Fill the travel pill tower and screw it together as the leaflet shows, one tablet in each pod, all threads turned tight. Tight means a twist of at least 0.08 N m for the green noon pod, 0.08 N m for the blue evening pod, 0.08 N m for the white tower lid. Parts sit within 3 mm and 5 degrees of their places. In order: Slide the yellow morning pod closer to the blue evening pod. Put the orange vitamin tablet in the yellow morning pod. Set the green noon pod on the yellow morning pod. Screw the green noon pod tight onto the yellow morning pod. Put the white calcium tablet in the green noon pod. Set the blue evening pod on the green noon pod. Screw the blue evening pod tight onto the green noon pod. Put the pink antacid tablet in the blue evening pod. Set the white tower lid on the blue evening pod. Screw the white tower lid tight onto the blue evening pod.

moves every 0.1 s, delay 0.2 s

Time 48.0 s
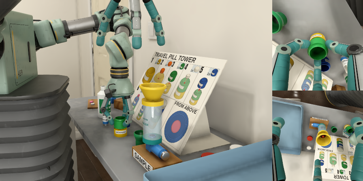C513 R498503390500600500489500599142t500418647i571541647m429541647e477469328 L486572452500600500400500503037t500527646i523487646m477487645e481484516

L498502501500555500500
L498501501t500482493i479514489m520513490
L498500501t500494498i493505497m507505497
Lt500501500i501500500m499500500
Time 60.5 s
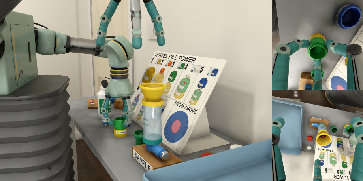C513 R498503390500600500489500599142t500418647i571541647m429541647e477469328 L486572452501600500547500588038t500526646i523486646m477486646e480516522

L499504501500576500500t500477490i474515486m528518484
L499503501500578500500t500476489i473516485m529518483
L499503501500579500500
L499503501500579500500
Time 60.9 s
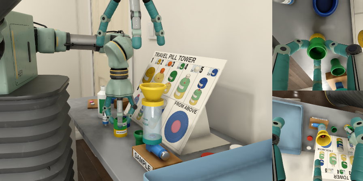C513 R498503390500600500489500599142t500418647i571541647m429541647e477469328 L486572452501600500594499535037t500526646i523486646m477486646e481508522

L498503501500580500500
L498503501500580500500
L498504501500580500500
L499505501501579500500
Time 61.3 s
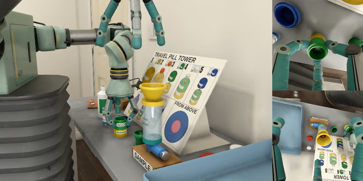C513 R498504390500600500489500599142t500418647i571541647m429541647e477469328 L486572452500600499586499449037t500526646i523486646m477486646e481500521

L499505501501579500500
L499506501500579500500
L499507501500580500500
L499508501500580500500
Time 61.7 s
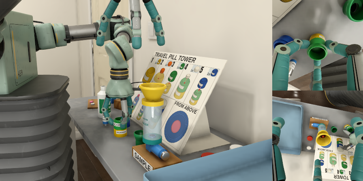C513 R498503390500600500489500599142t500418647i571541647m429541647e477469328 L486573452500600500503500400037t500526646i523486645m477486646e481493519

L499508501500580500500
L499508502500580500500
L499508502500579500500
L499508502501579500500
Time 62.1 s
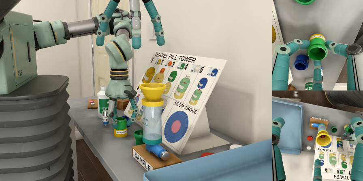C513 R498503390500600500489500599142t500418647i571541647m429541647e477469328 L486573452500600500431500427037t500526646i523486645m477486646e481487517

L499507501501579500500
L499507501501580500500
L499507502500576501500
L499507502500555501500
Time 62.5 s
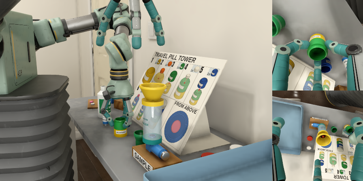C513 R498503390500600500489500599142t500418647i571541647m429541647e477469328 L486573452500600500400500507037t500526646i522485645m476487646e481481513

L498507502500531501500
L498507502500513500500
hold
hold
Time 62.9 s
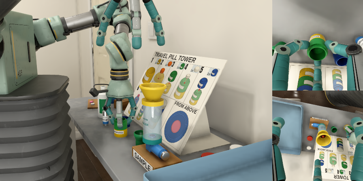C513 R498503390500600500489500599142t500418647i571541647m429541647e477469328 L486573452500600500415500552037t500526646i522485645m476487646e481478512

hold
L499505501
L499503501
L499501501
L498500501t500482493i480513490m523513489
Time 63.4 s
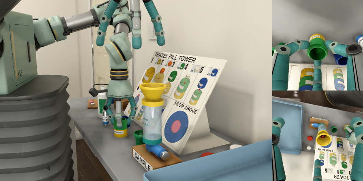C513 R498503390500600500489500599142t500418647i571541647m429541647e477469328 L486573452500600501415500553037t500526646i522485645m476487646e481478512

L498500500t500494498i492504497m508505497
Lt500501500i500499500m499500500
L498500501t500502500i501499500m498500500
Lt500503500i502498500m498499500
Lt500504500i503498500m497498500
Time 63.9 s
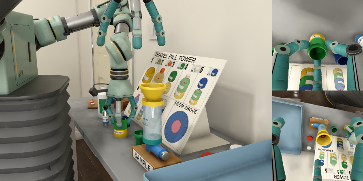C513 R498503390500600500489500599142t500418647i571541647m429541647e477469328 L486573452500600501415500553040t500528646i523485646m474486646e480478512

Lt500506500i506498500m496497500
Li505499501m497498500
hold
hold
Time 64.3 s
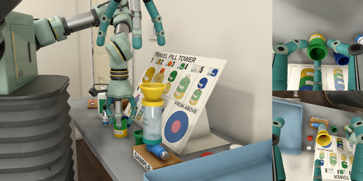C513 R498503390500600500489500599142t500418647i571541647m429541647e477469328 L486573452500600501416500554050t500533646i527483646m471483646e480478512

L499498500i501500500
L499494500
L499489500
L499481501
L499475501
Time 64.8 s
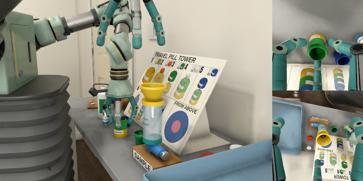C513 R498503390500600500489500599142t500418647i571541647m429541647e477469328 L486572452500600501416500554053t500535646i530482646m470483646e480477512

L499475501
L498479500
L498487500
hold
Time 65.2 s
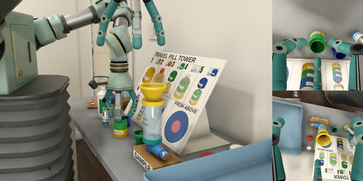C513 R498503390500600500489500599142t500418647i571541647m429541647e477469328 L486565452500600500416500554053t500535646i530482646m470483646e478472513

hold
hold
hold
L499499501t500502501i502499501m498499501
Lt500514504i512493504m488493504
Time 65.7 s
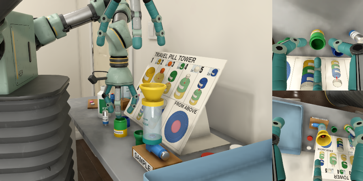C513 R498504390500600500489500599142t500418647i571541647m429541647e477469328 L486563452500600501416500554053t500535646i530482646m470483646e478471513

Lt500531504i525486504m475485504
Lt500536500i531482500m469482500
Lt500531496i529483496m471483496
hold
Lt500508498
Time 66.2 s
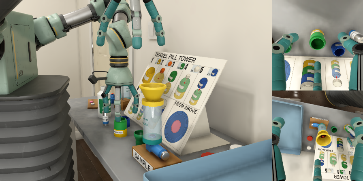C513 R498503390500600500489500599142t500418647i571541647m429541647e477469328 L486563452500600501416500554118t500569650i557467650m443467650e477471513

Lt500504499
hold
Lt500501500i501500500
L499499501500497500500t500487500i493505500m507504500
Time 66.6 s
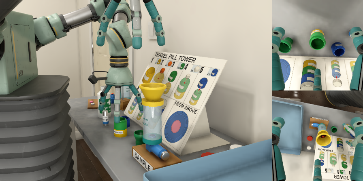C513 R498503390500600500489500599142t500418647i571541647m429541647e477469328 L486563452500600501416500554142t500582647i570459647m430459647e477471513

L499498503500491500500i489506500m510506500
L500495506500479500500t500489500i490506500m510506500
L500493509500466500500t500493500i491505500m509505500
L501490513500452500500t500494500i490506500m510506500
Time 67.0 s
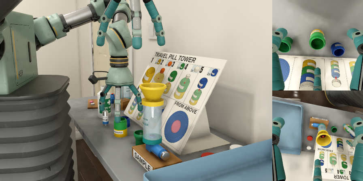C513 R498504390500600500489500599142t500418647i571541647m429541647e477469328 L486562452500600501411499546124t500570647i561465647m439465647e477471514

L501488516500440500500t500495500i490506500m510506500
L501487517500432500500t500495500i491506500m509505500
L501486518500428500500t500494500i490506500m510506500
L501486518500427500500t500492500i490506500m510506500
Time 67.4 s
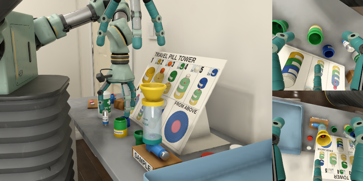C513 R498503390500600500489500599142t500418647i571541647m429541647e477469328 L487560456499600500400499496104t500563647i551471647m449471647e475471520

L501487518500427500500t500492500i490505498m510506498
L501487518500427500500t500491500i490506493m510506493
L502487518500427500500t500491499i490506489m510506489e489499518
L501486519500427500500t500492499i489506488m511506488
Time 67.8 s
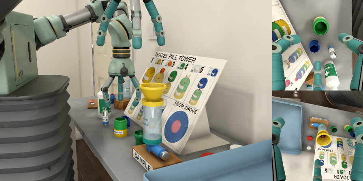C513 R498503390500600500489500599142t500418647i571541647m429541647e477469328 L488555462499600500436499423079t500554647i539478646m461478646e472472527

L501486518501427500500t500489493i490505492m510506492
L501486518501427500500t500488490i490505496m510505496
L501486518500427500500t500487488i492505499m508504499
L502486518500426500500t500489492i496503500
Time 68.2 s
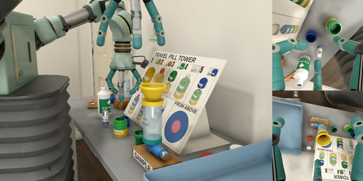C513 R498503390500600500489500599142t500418647i571541647m429541647e477469328 L488551469499600500524500403047t500539641i524486633m476486633e468471533

L502486518500426500500t500491496i498502500
L502486518500427500500t500494499
L501487518501427500500t500495500e489499513
L501487518501427500500t500498501e489498512
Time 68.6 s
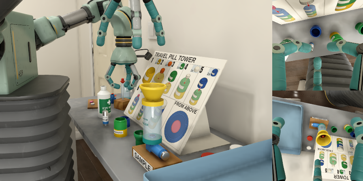C513 R498503390500600500489500599142t500418647i571541647m429541647e477469328 L489547474500600499583500444032t500527633i520489633m481489633e464472539

L501486517500427500500t500497500
L501486517500427500500
L501486518500427500500
L501487518500426500500
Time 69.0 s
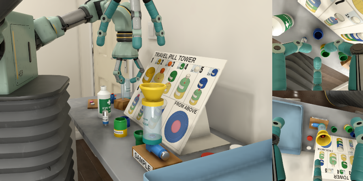C513 R498503390500600500489500599142t500418647i571541647m429541647e477469328 L490542480500600499594500534028t500523633i519489633m481489633e459472543

L501487518500426500500
L502486517500427500500e491500509
L502486517500427500500e491499508
L501487517500430500500e491499507
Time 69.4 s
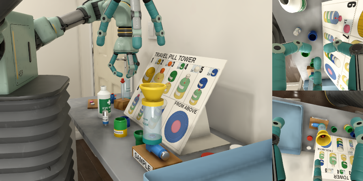C513 R498503390500600500489500599142t500418647i571541647m429541647e477469328 L491539486501600500547500588028t500522633i519489633m481489633e456473547

L501488516500436500500
L500490513500447500500
L500492509500461500500
L499495505500475500500
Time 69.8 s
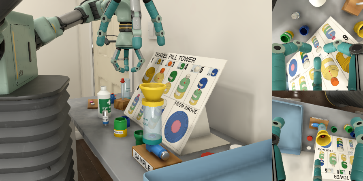C513 R498503390500600500489500599142t500418647i571541647m429541647e477469328 L492534492500600500465500594028t500522633i519489633m481489633e452472550

hold
L499498501
hold
hold
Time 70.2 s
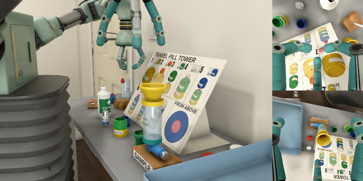C513 R498503390500600500489500599142t500418647i571541647m429541647e477469328 L492533493500600500445500584028t500522633i519489633m481489633e452473551

B500498503
B501493513
B502486528
B503479543
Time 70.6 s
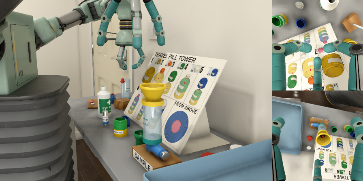C513 R499503391500600500488500599142t500418647i571541647m429541647e479469328 L491533494500600500444500583028t500522633i519489633m481489633e450473551

B503472555
B504467564
B505464570
B506463574
